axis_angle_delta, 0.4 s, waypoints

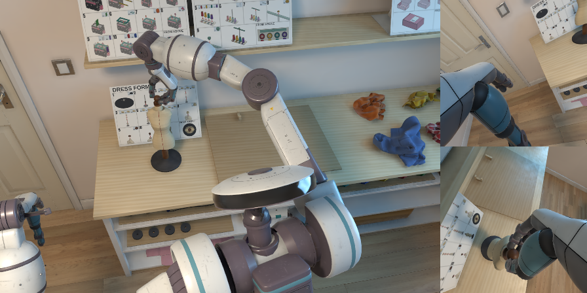R 870 82 1200, 21 41 -89, -40 -79 -46, 19, tips 22 37 153, 34 76 154, 9 77 155. L 503 596 1106, 0 0 -100, -100 0 0, 119, tips 22 14 152, 30 -130 154, 6 -130 154. Base. Camera -305 301 2150, 63 -27 -73, -38 -92 1

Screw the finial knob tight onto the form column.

right position: 0.1 0.0 0.1; rotation: -0.01 0.02 1.00 3.9; gripper: 1.8; thumb: 0.0 -0.1 0.0; index: 0.0 0.1 0.0; middle: 0.0 0.1 0.0
left position: 0.0 0.0 0.0
base: 0.0 0.0 0.0
